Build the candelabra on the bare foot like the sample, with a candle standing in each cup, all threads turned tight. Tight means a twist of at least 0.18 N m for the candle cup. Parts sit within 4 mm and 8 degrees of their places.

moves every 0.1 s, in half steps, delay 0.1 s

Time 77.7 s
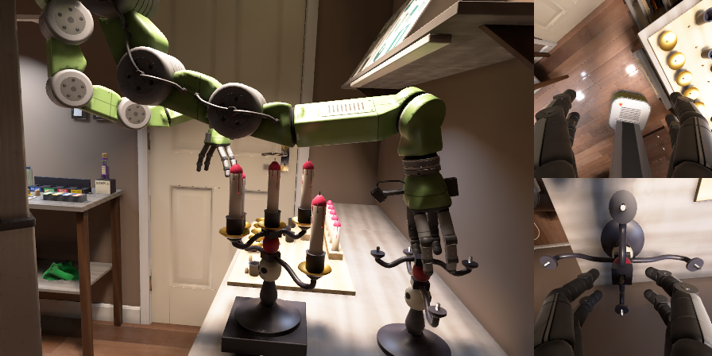C510 R575559405521598496517501599066t518459650i518540650m482540649r482459650e485499420 L456551576500600500577500436126t518574647i518426647m482426647r482574647e396504529

Rt500483497m500522497r500480496
Rt500489496m500511497
hold
hold
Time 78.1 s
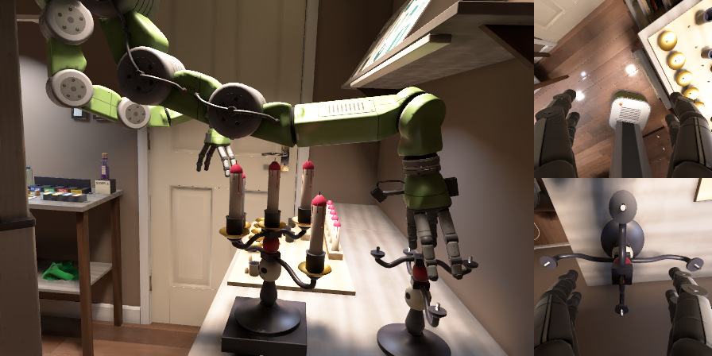C510 R575559405521598496517501599126t518427647i518573647m482573647r482427647e485499420 L456551576500600500577500436126t518574647i518426647m482426647r482574647e396504529

Rt501500500
R494486499t500512501i500495500m500494500r500505500
R491468497t500514501i500489500m500489500r500511500
R481458503t500512500i500489499m500488500r500511500
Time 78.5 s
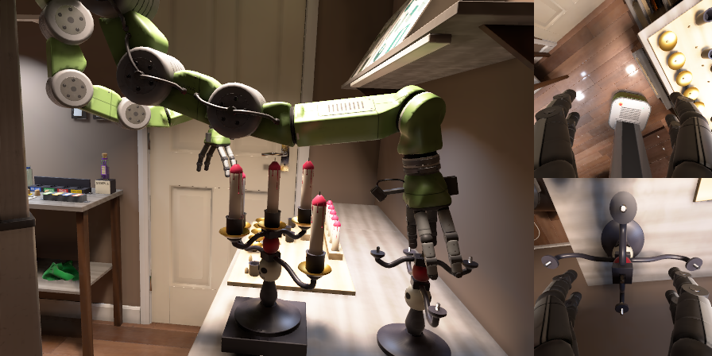C510 R574557405521598496517501599123t518431647i518571647m482570647r482429647e485499420 L456551576500600500577500436126t518574647i518426647m482426647r482574647e396504529

R470464520501498502500t500507499i500491499m500489499r500511499
R458474548501492502500t500505499i500490499m500489499r500511499e473520521 Le503498501
R449480578501486504500t500505500i500489500m500489500r500511500e462524533
R440484601501482504500t500505500i500488500m500488500r500512500e459522540
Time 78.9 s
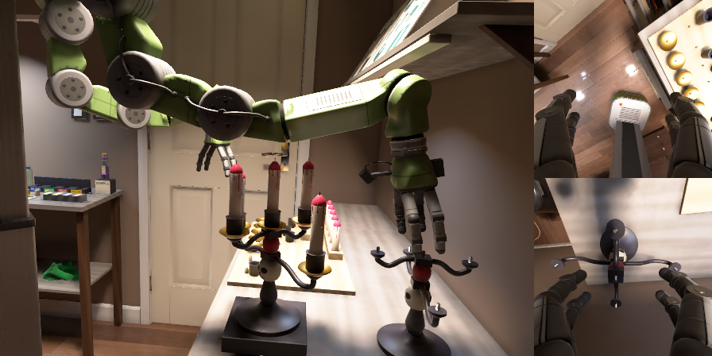C510 R568551411521598497514500599099t518442646i518557647m482555646r482444646e480500422 L455551576500600500577500436126t518574647i518426647m482426647r482574647e396503529

R438484612502478506500t500507501i500488499m500487497r500513497e459514540 Le504504502
R435490614502476506500t500508500i500488494m500488492r500512493
R435494614500476507500t500508500i500488489m500487487r500513487
R432500613500476507500t500508498i500489486m500495493r500505493
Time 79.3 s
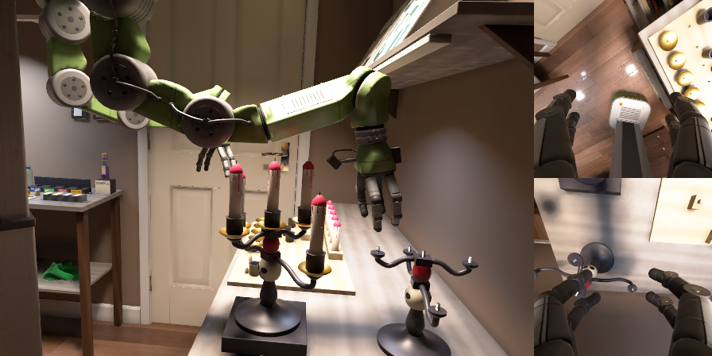C510 R556548434518598500498501600075t518451647i518541643m482539641r482460642e470504430 L455551576500600500577500436126t518574647i518426647m482426647r482574647e396504529

R431506612500476507500t500508494i500496493m500496493r500504493
R428514608500474507500t500509491i500497495m500498496r500502496
R426522608502474506500t500510488r500503496
R423530605502472506500t500505494m500499498
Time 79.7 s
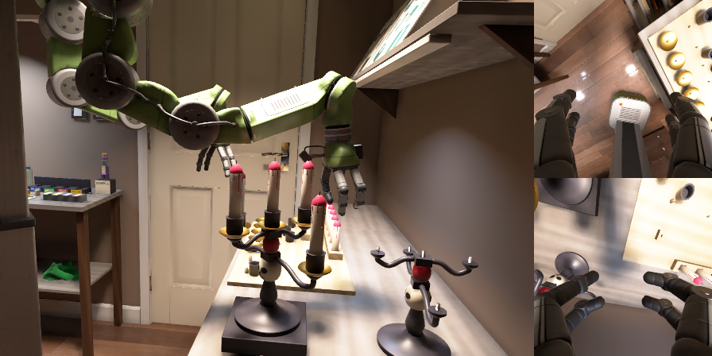C510 R542550456514599501481501598055t518462640i518533633m482533633r482467633e461506436 L455551576500600500577500436126t518574647i518426647m482426647r482574647e396504529

R421536601500472507500t500503495
R421542597500472507500t500502497
R418546594499472506500t500501502i500496499m500496499r500504499
R419552591499472506500t500499502i500500499m500501500r500500499
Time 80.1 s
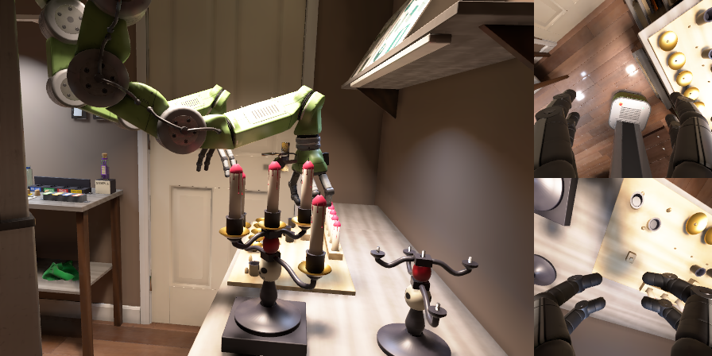C510 R526558476510599503463501593049t518467633i518532632m482532631r482468632e453509440 L455551576500600500577500436126t518574647i518426647m482426647r482574647e396504529

R419554588499472506500t500500499i500499500m500499500r500501500e474524515 Le501498502
R420558585501472504500i500502500m500502500r500498500
R421558582501472504500t500501497m500501500
R422558584499470506500
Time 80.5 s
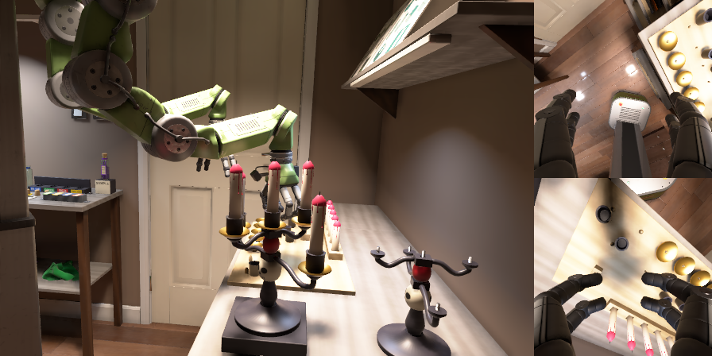C510 R512568492507600503447501585048t518467633i518531631m482532631r482469631e447514444 L455551576500600500577500436126t518574647i518426647m482426647r482574647e396504529

R423560586498468504500
R429560591498464504500
R437558593498458504500
R455546591498452504500
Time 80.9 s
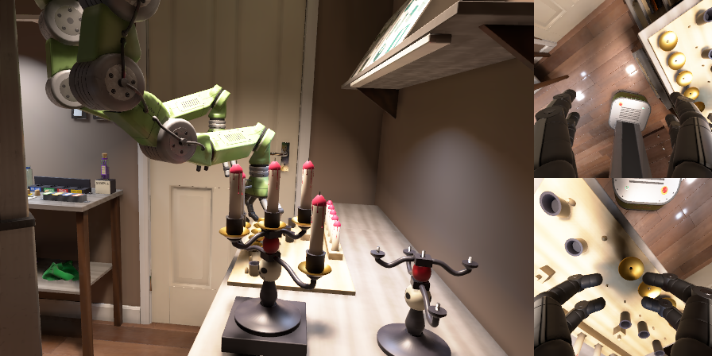C510 R494582513503600501427501568049t518467632i518532631m482532631r482468631e445516450 L455551576500600500577500436126t518574647i518426647m482426647r482574647e396504529

R478532582499450503500
R505516564499454503500
R521502539501464502500
R524492518502478499500
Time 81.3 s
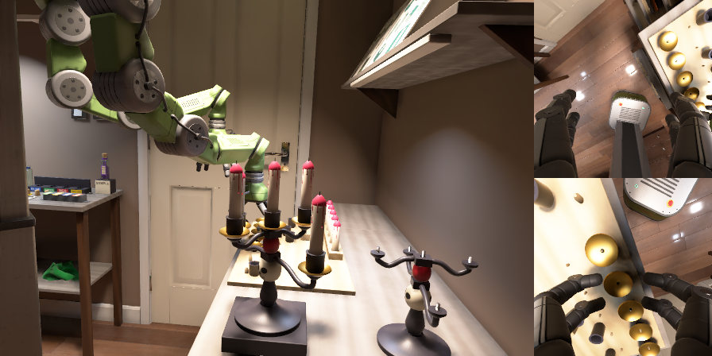C510 R491588528500600499408500540049t518467632i518532631m482532631r482468631e449514463 L455551577500600500577500436126t518574647i518426647m482426647r482574647e396504529

R512494504502490499500
R503496498
hold
hold
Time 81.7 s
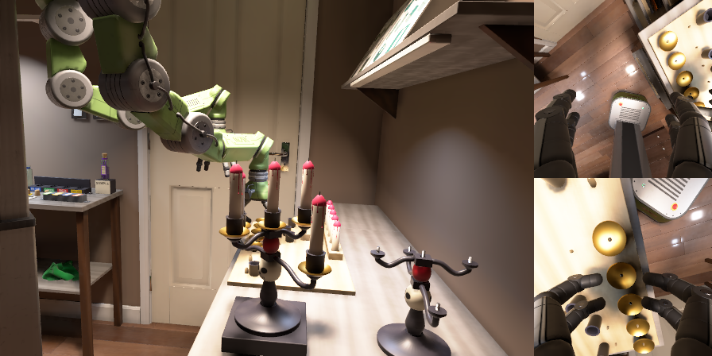C510 R494588529500600500406500534049t518467632i518532631m482532631r482468631e452512465 L455551576500600500577500436126t518574647i518426647m482426647r482574647e396504529

hold
hold
R502500499
hold
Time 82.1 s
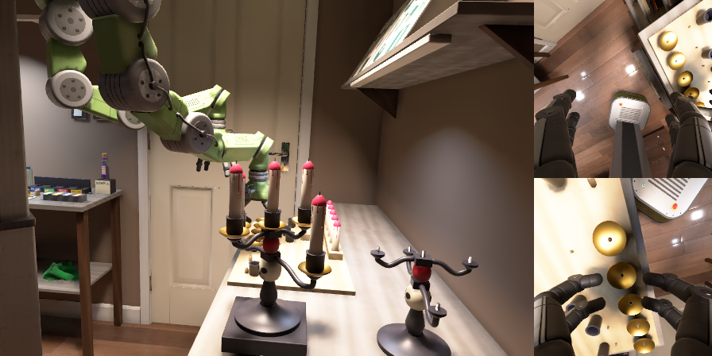C510 R494588529500600500406500534049t518467632i518532631m482532631r482468631e452512465 L455551577500600500577500436126t518574647i518426647m482426647r482574647e396504529

hold
hold
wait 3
R499522496
R501544494t500503499i500497500m500497500r500503500
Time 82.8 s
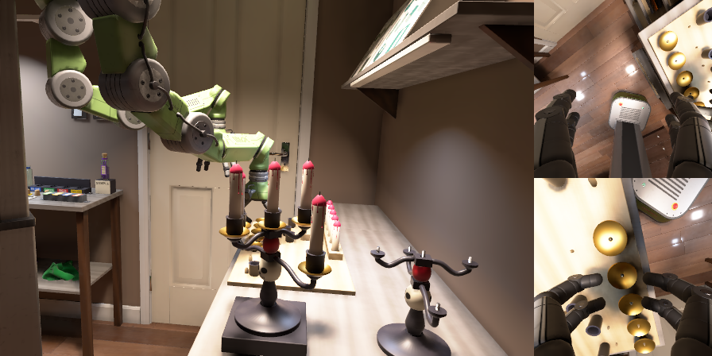C510 R494588529501600500406500534049t518467632i518532631m482532631r482468631e452512466 L455551577500600500577500436126t518574647i518426647m482426647r482574647e396504529

R501552494499500503500t500505499i500495500m500495500r500505500
R502544499
R499526498i500495500m500494500r500506500
Rt500502500i500499499m500499499r500501499
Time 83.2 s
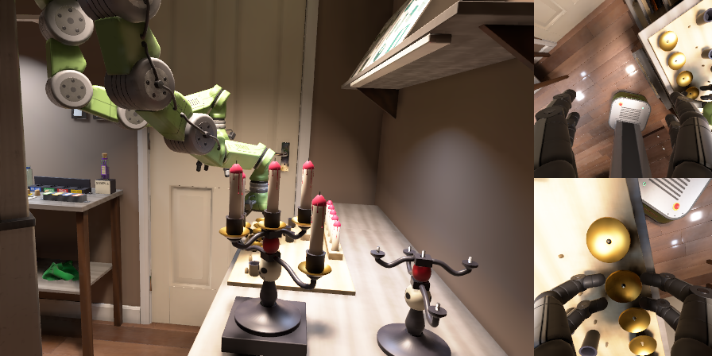C510 R495596529499600499406499534043t518471631i518529631m482529631r482471631e454513468 L455551577500600500577500436126t518574647i518426647m482426647r482574647e396504529

Rt500504499i500496498m500496498r500504498
Ri500496498m500496498r500504498
hold
hold
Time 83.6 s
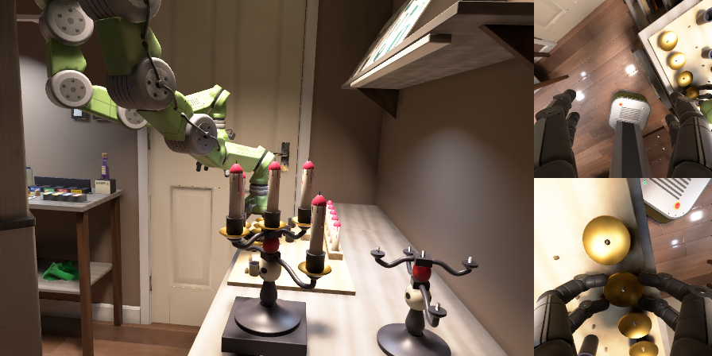C510 R494598529499600500406499534035t518475630i518526630m482526630r482474630e454513467 L455551576500600500577500436126t518574647i518426647m482426647r482574647e396504529

R499500498
hold
R499500498i500499500m500498500r500502500
Rm500499500r500501500
Rm500498500r500502500
Ri500498500
R499496498m500497499
R499478498
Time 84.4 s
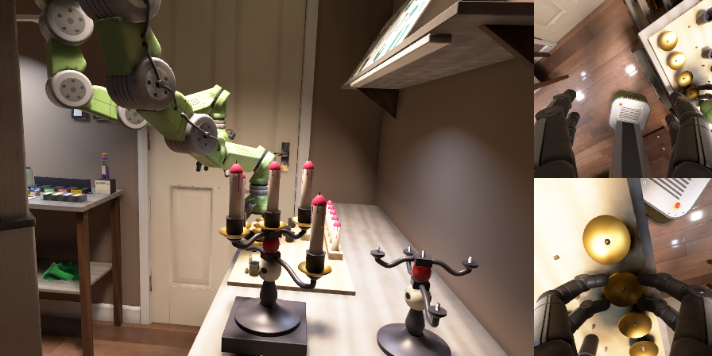C510 R494598529499600500406499534034t518475630i518525630m482526630r482475630e454513468 L455551577500600500577500436126t518574647i518426647m482426647r482574647e396504529

R499454498i500499500
R499428498m500499500r500501500
R501414494500498500500
R520414479500496500500m500498499
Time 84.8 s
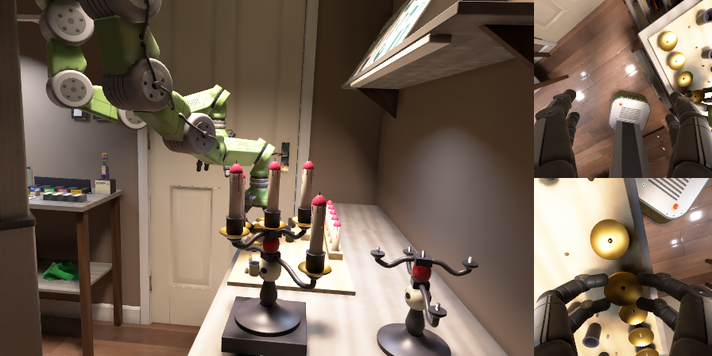C510 R494593529499600500406499534034t518475630i518525630m482525630r482475630e452512466 L455551577500600500577500436126t518574647i518426647m482426647r482574647e396504529

R543422464500496500500r500502499
R567438445500494500500i500498499m500497499
R585450433500494500500
R594464425498494501500
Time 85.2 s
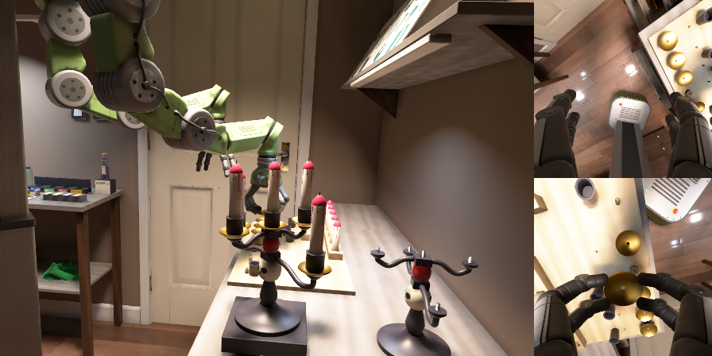C510 R502575523500600501405500531034t518475630i518525630m482525630r482475630e454510462 L455551577500600500577500436126t518574647i518426647m482426647r482574647e396504529

R596470424498494501500
R594476422499494498500m500498499
R593478420499494498500i500499500
R591478417499494498500m500499500r500501500
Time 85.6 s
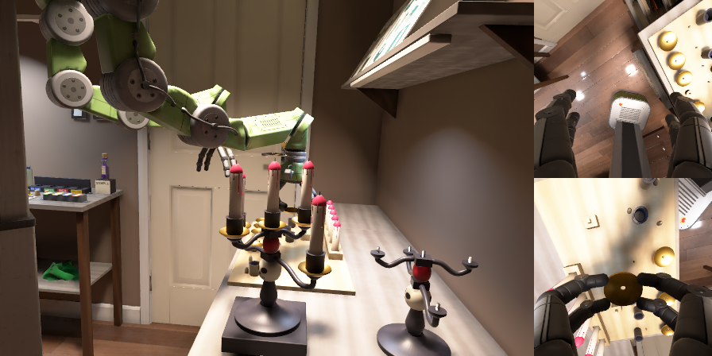C510 R522569507499600500404499527034t518475630i518525630m482525630r482475630e463507458 L455551576500600500577500436126t518574647i518426647m482426647r482574647e396504529

R585478411499494498500
R579482406499494498500m500498499r500502499
R574480402499494498500
R566480398499494498500
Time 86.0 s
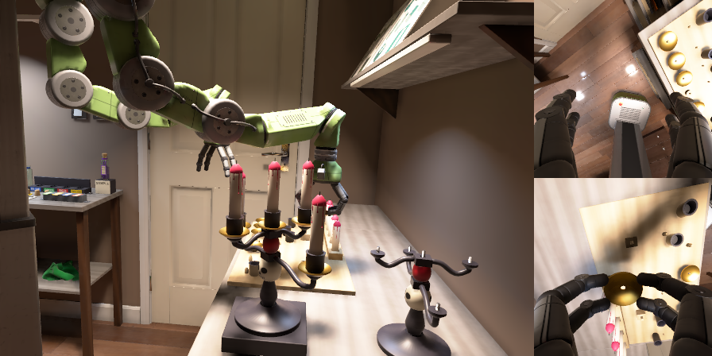C510 R540565490499600500403499522034t518475630i518525630m482525630r482475630e472504453 L455551576500600500577500436126t518574647i518426647m482426647r482574647e396504529

R559478395501494497500
R556478393501494497500
R551478389499494498500
R546480385
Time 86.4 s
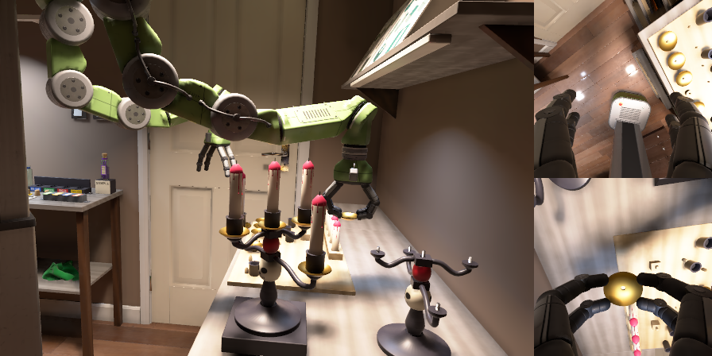C510 R552561471500600501402500519034t518475630i518525630m482525630r482475630e479502445 L456551576500600500577500436126t518574647i518426647m482426647r482574647e396504529

R541478386499496498500i500498499
R537478383499494498500
R534478383499494498500
R530478383499494498500i500499500r500501500
